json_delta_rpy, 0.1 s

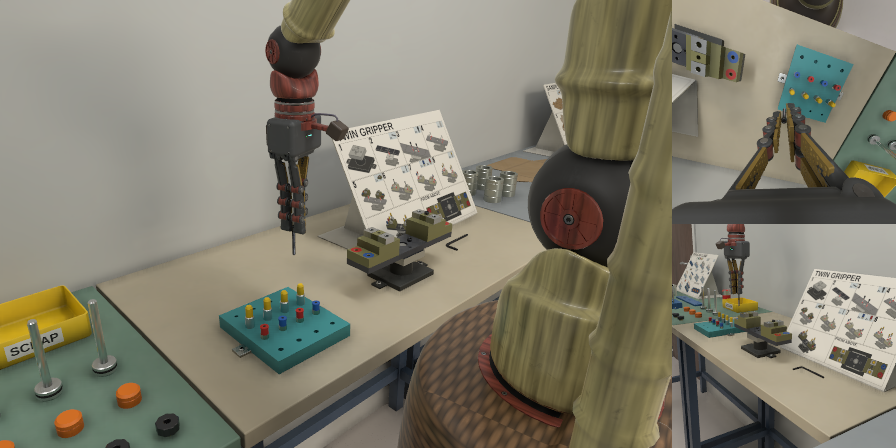R 510 -110 175, 1 0 -100, -16 99 0, 8. Camera -35 507 504, 55 -74 -38, -80 -60 1

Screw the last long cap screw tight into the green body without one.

{"arm": {"position": {"x": -5.4, "y": -11.9, "z": 3.1}, "rotation": {"roll": -0.4, "pitch": -0.2, "yaw": 10.0}, "grip": 0.00}}
